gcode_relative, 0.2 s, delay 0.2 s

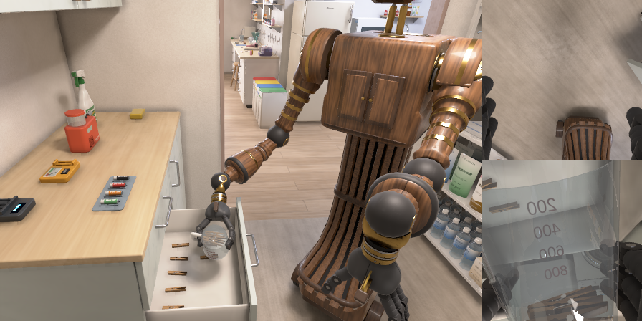R 597 -276 175, 66 49 -57, -57 82 6, 81, tips 0 -52 144, 23 45 147, 0 46 147, -23 47 147. L 699 237 382, 0 0 -100, 0 -100 0, 126, tips 0 76 145, 23 -74 147, 0 -74 147, -23 -74 147. Camera 1178 305 922, -69 -56 -46, -64 77 2

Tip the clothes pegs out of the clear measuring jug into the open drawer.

T1 G91 G1 X-0.2 Y-0.1 Z-33.5 A0.0 B0.0 C0.0 S66.1
